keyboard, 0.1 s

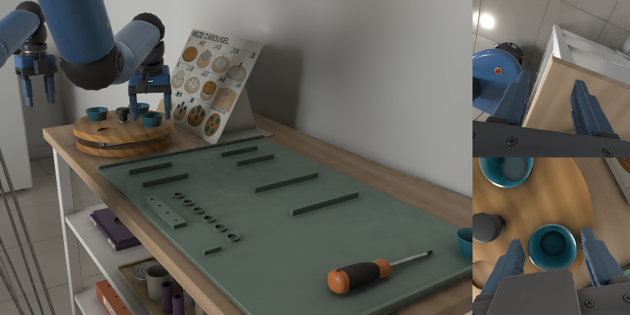R -210 344 1289, -5 94 33, 99 0 17, 70. L -535 347 1432, 0 100 0, 74 0 67, 50. Base. Camera 429, 0 34 94, 100 0 0

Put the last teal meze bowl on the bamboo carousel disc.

R> d5 r14 s4 e1
